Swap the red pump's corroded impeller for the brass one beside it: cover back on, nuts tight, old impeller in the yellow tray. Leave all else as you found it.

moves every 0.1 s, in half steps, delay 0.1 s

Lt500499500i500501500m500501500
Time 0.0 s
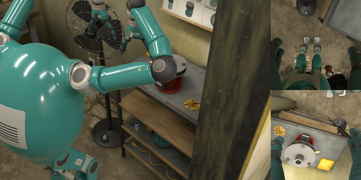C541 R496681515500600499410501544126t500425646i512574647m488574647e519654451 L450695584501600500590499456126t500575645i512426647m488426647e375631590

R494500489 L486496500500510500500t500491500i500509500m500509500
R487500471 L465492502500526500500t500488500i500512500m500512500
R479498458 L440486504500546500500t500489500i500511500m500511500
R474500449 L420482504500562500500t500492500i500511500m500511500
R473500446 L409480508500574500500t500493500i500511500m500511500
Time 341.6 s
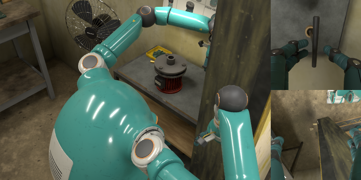C541 R554681379500600499447501584126t500425646i512574647m488574647e548658314 L585708526512599511571483569029t500524646i512477647m488477647e505646538

L478456488500500502500t500512500i500488500m500488500
L464462484497500504500t500520500i500480500m500480500
L449468477495500505500t500525500i500475500m500475500
L439474475495500505500t500527500i500473500m500473500
L436474472495500505500t500528499i500473499m500472499
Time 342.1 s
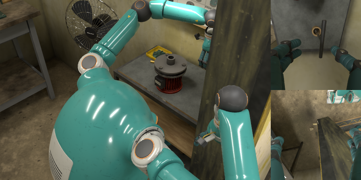C541 R554681379500600499447501584126t500425646i512574647m488574647e548658314 L575697522510599509571487569075t500547646i512455647m488455647e498640541

L436474472495500505500t500523499i500476499m500476499
L436476472495500507500
L437476475495500507500t500507500
L437476475495500507500i500498500e464478508
L438476473495500505500
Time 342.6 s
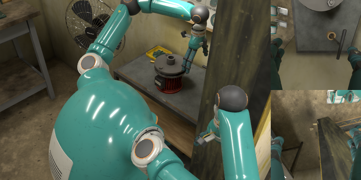C541 R554681379500600499447501585126t500425646i512574647m488574647e548658314 L558691514505600505572493569126t500575645i512426646m488426646e487635545

L436476472495500505500
L437476475495500507500
L449478479495500505500
L460484483497500504500
L477492490497500504500
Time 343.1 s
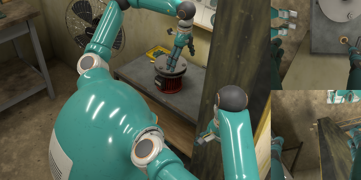C541 R554681379500600499447501584126t500425646i512574647m488574647e548658314 L542684507501600501572499570126t500576646i512426646m488426647e478631547

L494498497
hold
hold
hold
hold
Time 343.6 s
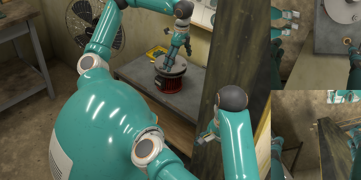C541 R554681379500600499447501585126t500425646i512574647m488574647e548658314 L540684507500600500572500570126t500576646i512426646m488426647e478632547

hold
hold
hold
hold
hold
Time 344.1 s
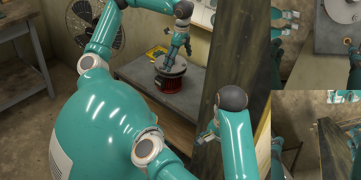C541 R554681379500600499447501584126t500425646i512574647m488574647e548658314 L540684507500600500572500569126t500576646i512426646m488426647e478632547

hold
hold
hold
hold
hold
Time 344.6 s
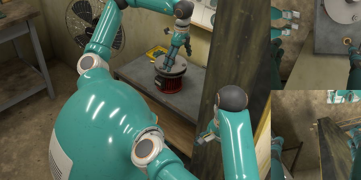C541 R554681379500600499447501584126t500425646i512574647m488574647e548658314 L540684507500600500572500569126t500576646i512426646m488426647e478632547

done
